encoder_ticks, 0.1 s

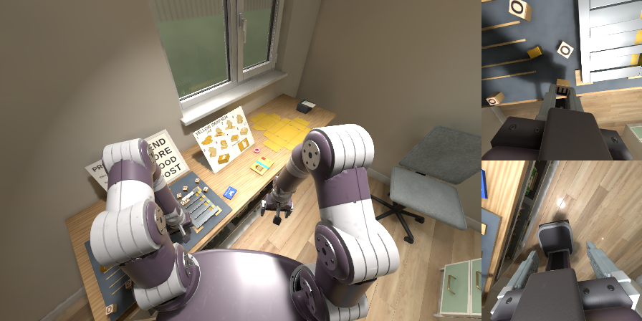R joints -15 18 21 126 0 14 15, 329 -117 179, 0 0 -100, 0 -100 0, 94. L joints 26 18 52 116 0 -6 5, 252 281 83, -1 -1 -100, 51 -86 0, 24. Torso joints 763. Base. Camera 20 7 857, 67 5 -74, 8 -100 0
1879,2258,2291,3483,2047,2209,2218,94,2339,2255,2636,3373,2043,1984,2108,24,763,0,0,2048

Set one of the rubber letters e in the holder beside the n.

1879,2243,2326,3461,2047,2211,2218,94,2310,2328,2529,3356,2104,2027,2317,12,766,0,0,2048
